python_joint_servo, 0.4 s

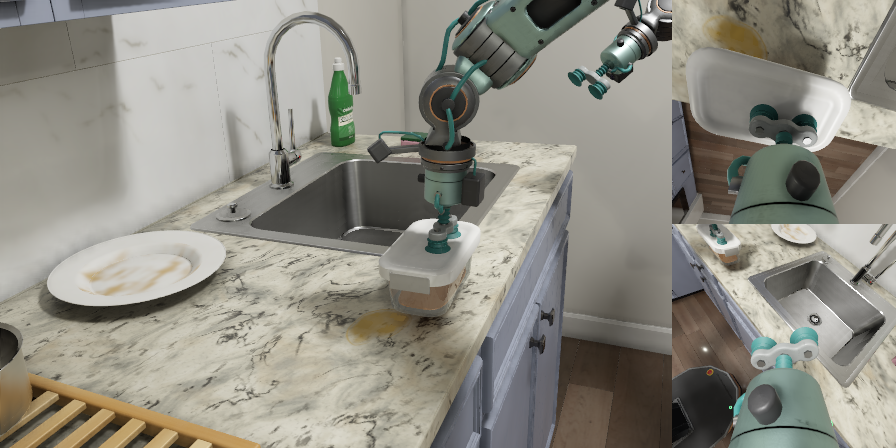R joints 142 65 61 141 39 5 101, 458 -175 1125, 60 57 -55, 80 -48 37, 40. L joints 142 13 11 98 23 -40 165, 570 288 1002, 5 1 -100, 1 -100 -1, 0. Torso joints 647. Camera 333 1026 1340, 44 -82 -37, -89 -45 -7
right.servo_j([2.485, 1.143, 1.063, 2.466, 0.683, 0.084, 1.770])
right.gripper.move(0.040)
left.servo_j([2.475, 0.228, 0.189, 1.718, 0.403, -0.690, 2.878])
left.gripper.move(0.000)
torso.move(0.647)

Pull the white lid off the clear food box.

right.servo_j([2.487, 1.144, 1.064, 2.468, 0.684, 0.084, 1.771])
left.servo_j([2.447, 0.235, 0.202, 1.759, 0.398, -0.625, 2.900])
